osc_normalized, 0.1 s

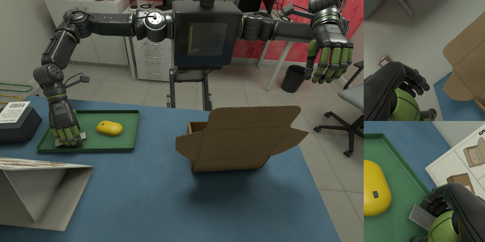R 420 -528 822, 2 1 -100, 95 31 2, 57, tips 15 11 124, 21 83 125, 4 83 125, -12 83 122, -27 85 109. L 492 214 1101, 41 -10 -91, -88 23 -42, 33, tips 15 -23 124, 21 -71 126, 4 -71 126, -13 -72 122, -27 -74 109. Base. Camera 883 -204 1367, -68 10 -73, 10 99 4

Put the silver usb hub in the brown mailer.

[0.013, -0.034, -0.007, 0.000, 0.000, 0.000, -0.18, 0.000, 0.000, 0.000, 0.000, 0.000, 0.000, 0.000, 0.000, 0.000, 0.000, 0.000, 0.000, 0.000, 0.000, 0.000, 0.000, 0.000, 0.000, 0.000, 0.000, 0.000, 0.31, 0.000, 0.000, 0.000, 0.000, 0.000, 0.000, 0.000, 0.000, 0.000, 0.000, 0.000, 0.000, 0.000, 0.000, 0.000, 0.000, 0.000, 0.000]
